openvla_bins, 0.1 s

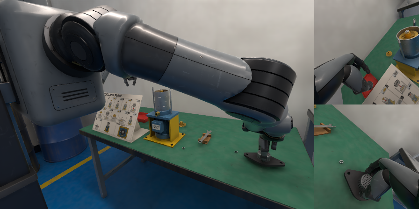R 456 215 631, 7 96 27, 56 -27 78, 39, tips 17 18 124, 26 74 125, 6 74 125, -14 42 57. L -178 -139 974, 7 96 28, -80 22 -55, 12, tips 17 -27 124, 25 -66 125, 6 -44 75, -13 -40 66. Base. Camera 456, -8 -96 -27

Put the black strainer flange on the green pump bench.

128 130 129 128 128 128 65 128 128 128 128 128 128 128 128 128 128 128 128 128 128 128 128 128 128 30 128 128 128 128 128 128 128 128 128 128 128 128 128 128 128
